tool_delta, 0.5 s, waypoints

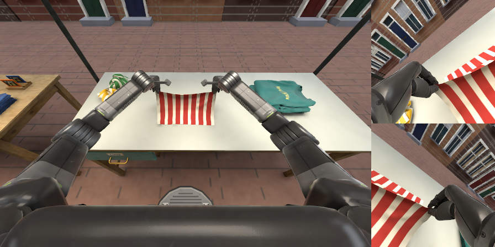R 170 488 590, 0 97 22, 1 -22 97, 0, tips 14 40 125, 21 52 126, 2 49 126, -12 47 122, -28 49 109. L -165 487 592, 0 97 22, -1 22 -97, 0, tips 15 -39 125, 20 -52 126, 5 -49 125, -12 -47 122, -28 -49 109. Base. Head 0 54. Camera 1447, 0 81 58, 100 0 0

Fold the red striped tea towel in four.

R500542444483500500500t504534484i498481492m503490495l500501500 L501459445516500500500t504467484i499520492m500507496r500500500l500500500 E499500
